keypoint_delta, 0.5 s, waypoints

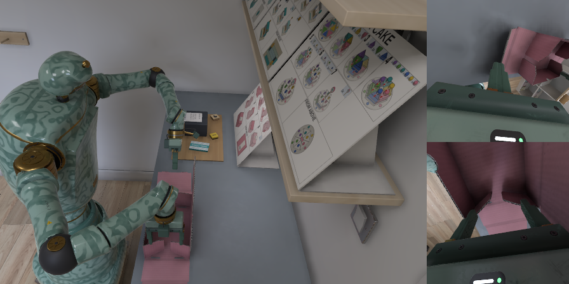R -100 908 614, 0 100 -1, 100 0 1, 87. L -106 923 979, 1 86 -51, 3 -51 -86, 0. Base. Camera 993, 4 62 78, 100 -6 0

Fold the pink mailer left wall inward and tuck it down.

R500509499502499502493501501 L501525514498502504498501504 B500500500
